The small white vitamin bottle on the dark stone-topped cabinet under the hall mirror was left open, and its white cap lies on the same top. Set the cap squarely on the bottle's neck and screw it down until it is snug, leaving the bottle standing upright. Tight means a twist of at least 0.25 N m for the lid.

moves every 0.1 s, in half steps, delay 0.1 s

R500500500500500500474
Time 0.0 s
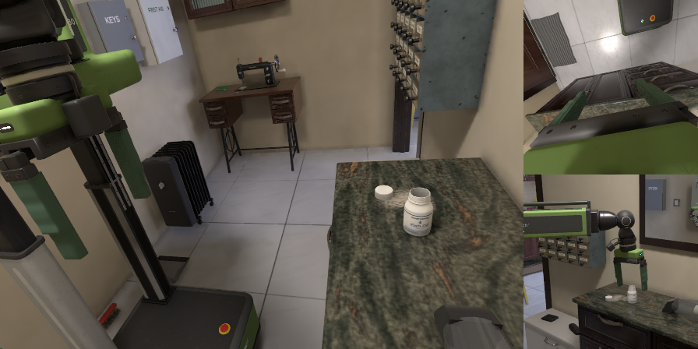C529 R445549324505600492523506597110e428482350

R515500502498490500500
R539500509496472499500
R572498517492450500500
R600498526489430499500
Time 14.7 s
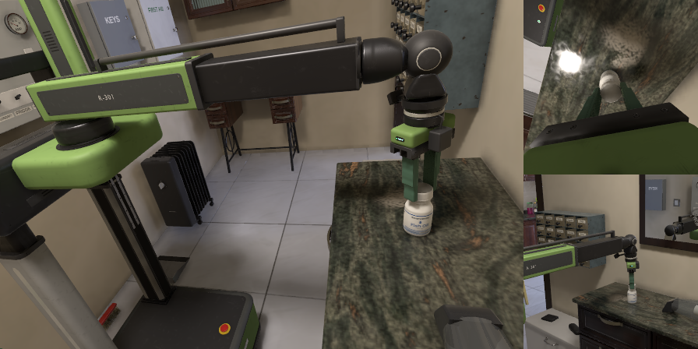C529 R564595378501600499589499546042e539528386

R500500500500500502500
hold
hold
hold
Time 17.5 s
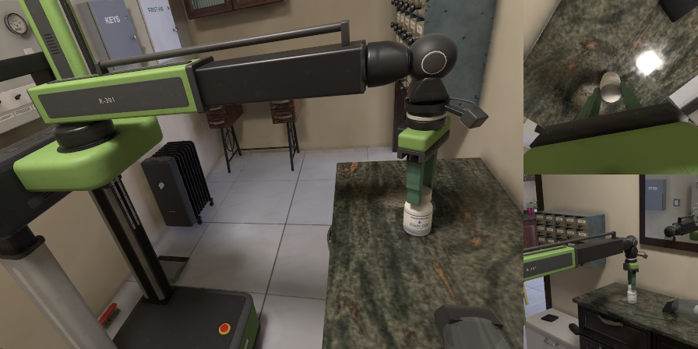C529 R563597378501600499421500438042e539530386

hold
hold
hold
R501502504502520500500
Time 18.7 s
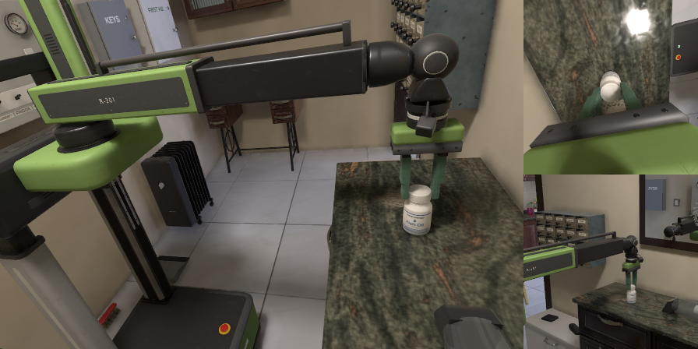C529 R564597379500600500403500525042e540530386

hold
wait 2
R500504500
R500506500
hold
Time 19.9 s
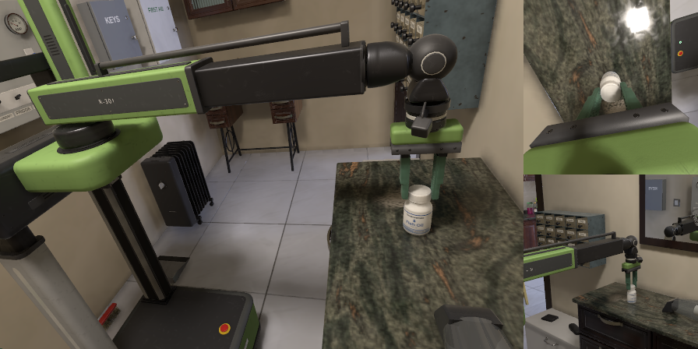C529 R563597379501600500404501528042e540531386

R506506499500578502500
R508506498500600502500
R508506498500614502500
R508506498500612500500
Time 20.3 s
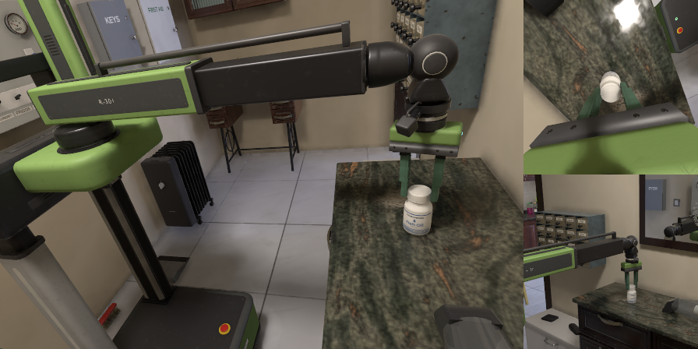C529 R563597379500600500421500561042e540531386

R508506498500580500500
hold
hold
hold
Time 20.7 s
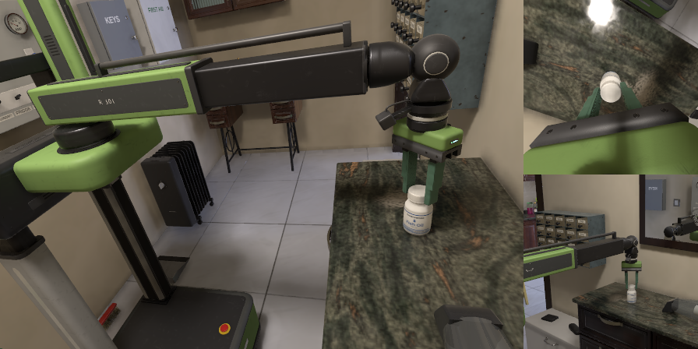C529 R564597379500600500461499592042e541531385

hold
R507506496500520500500
R507506496500540500500
R507506496498566500500
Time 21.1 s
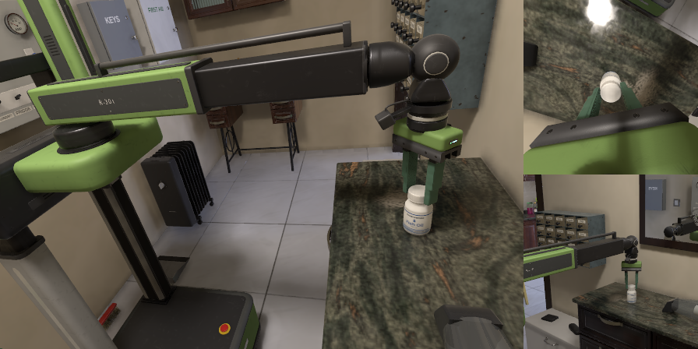C529 R564597379500600501464499593042e541531385

R507506496498578500500
R507506496498562500500
R505506497500536500500
hold
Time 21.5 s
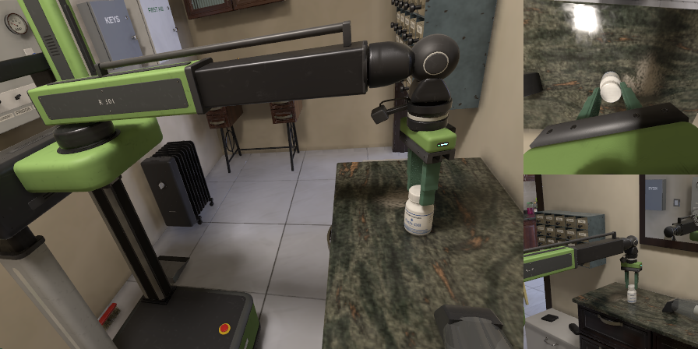C529 R564597379500600500503500600042e541531386

hold
hold
R505506497500502500540
R505506497500502500540
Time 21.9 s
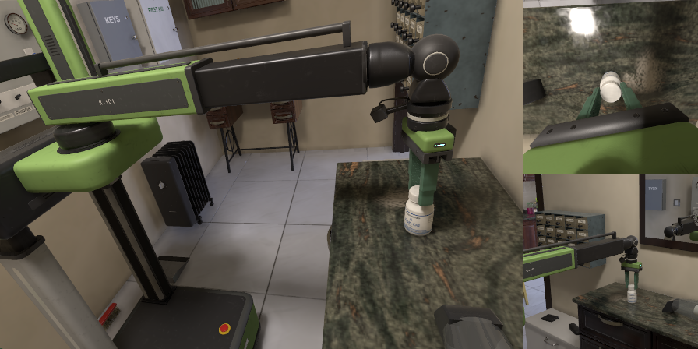C529 R564597378500600500506500600042e541531386

R505504497500502500540
R500498502500502500532
hold
hold
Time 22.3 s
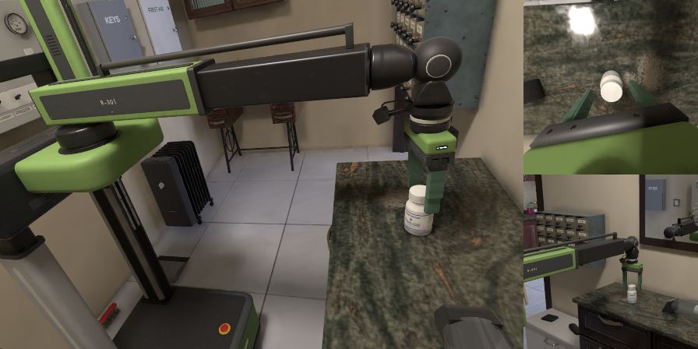C529 R564598378500600500507500600090e541531386

R500500500
R490498502498500492500
R481496505494500485500
R461494510491500473500
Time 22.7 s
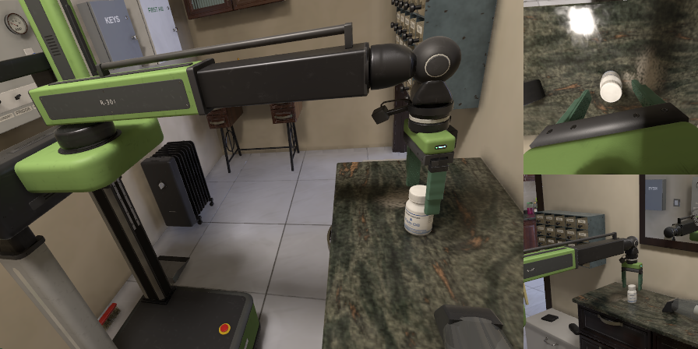C529 R564598378501600500507500600090e540531386

R444488516489500464500
R425482523487500458500
R414476526487500458500
R410472527488500462500
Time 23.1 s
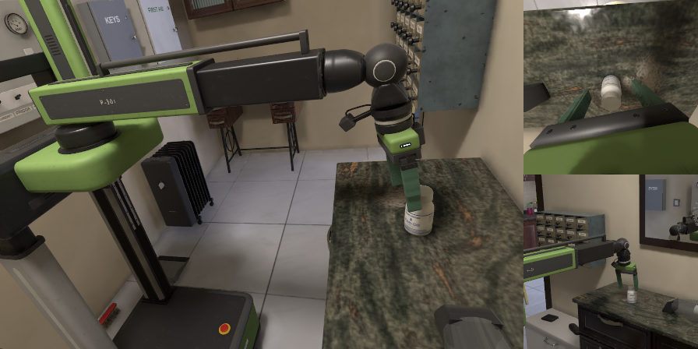C529 R556596381520598494508505600090e519531393

R412472526489500466500
R425476523491500473500
R444482516495500481500
R469490510
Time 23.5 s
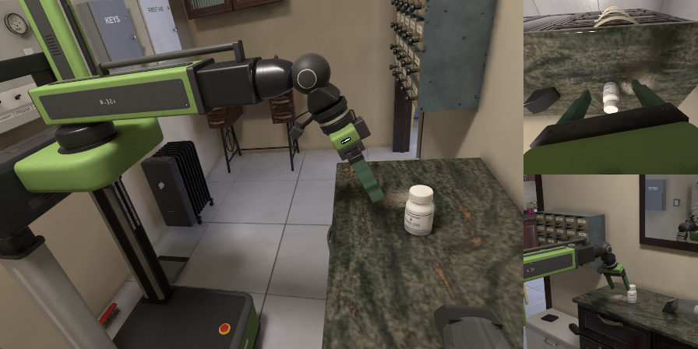C529 R541592386540591487509510599090e490531402

hold
hold
hold
hold
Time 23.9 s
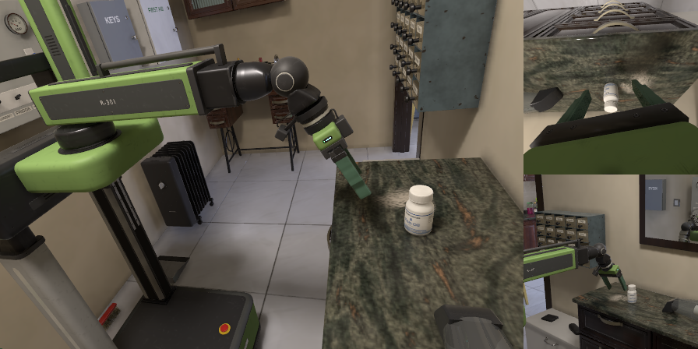C529 R537590387544588486510511599090e483531404

hold
hold
hold
hold
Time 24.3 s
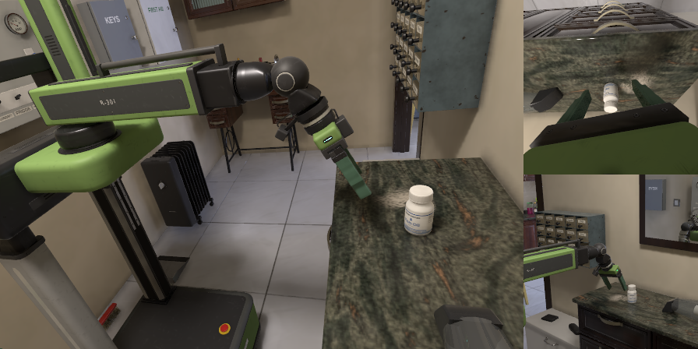C529 R537590387544589486510511599090e484531404

hold
hold
hold
hold
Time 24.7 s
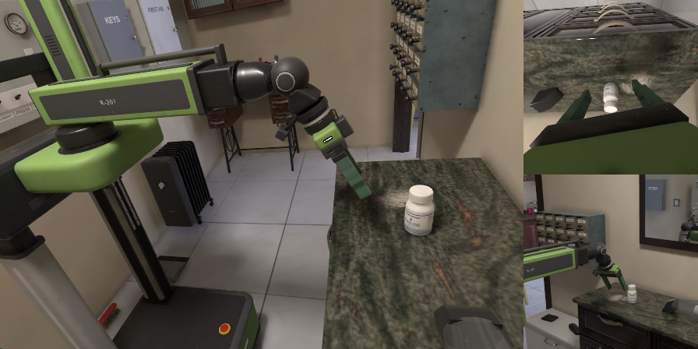C529 R537590387544589486510511599090e484531404

done
